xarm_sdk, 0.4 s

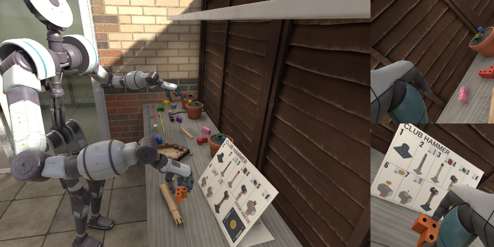R 788 -332 912, 7 2 -100, 97 22 7, 28, tips 21 24 153, 22 90 155, 8 56 79. L 562 538 1015, 38 23 -90, -92 11 -36, 42, tips 21 -15 153, 22 -100 155, 9 -55 93. Base. Camera 941 -1055 1571, -17 89 -42, 98 20 2
right.set_servo_cartesian([787.5, -332.2, 912.1, 175.7, -0.2, 102.9])
right.set_gripper_position(203)
right.move_thumb(21.4, 23.7, 153.4)
right.move_index(22.3, 89.7, 155.1)
right.move_middle(8.4, 55.5, 78.8)
left.set_servo_cartesian([561.7, 538.1, 1015.4, -157.9, 14.5, -91.0])
left.set_gripper_position(298)
left.move_thumb(20.9, -15.3, 153.2)
left.move_index(21.6, -100.2, 154.7)
left.move_middle(8.5, -54.5, 93.0)
base.move(0.0, 0.0, 0.0)

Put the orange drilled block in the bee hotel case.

right.set_servo_cartesian([739.7, -246.5, 912.1, 174.4, -0.8, 97.0])
right.set_gripper_position(96)
right.move_thumb(22.4, 37.7, 151.3)
right.move_index(24.0, 76.2, 152.8)
right.move_middle(8.4, 55.6, 78.8)
left.set_servo_cartesian([561.5, 537.9, 1015.7, -157.9, 14.5, -91.0])
left.set_gripper_position(303)
left.move_thumb(21.0, -15.2, 153.2)
left.move_index(21.2, -100.2, 154.7)
left.move_middle(8.5, -54.3, 93.5)
base.move(0.1, -0.1, 0.0)
